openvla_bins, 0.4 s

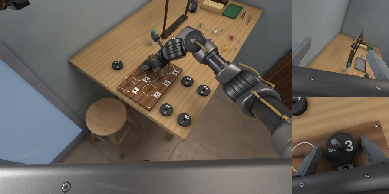R 17 -178 772, -49 6 87, 62 -67 40, 78. L -261 -310 358, 36 -76 54, 93 28 -24, 110. Camera 606, 0 -51 -86

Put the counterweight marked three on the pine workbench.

128 127 127 128 128 128 111 128 128 128 128 128 128 255
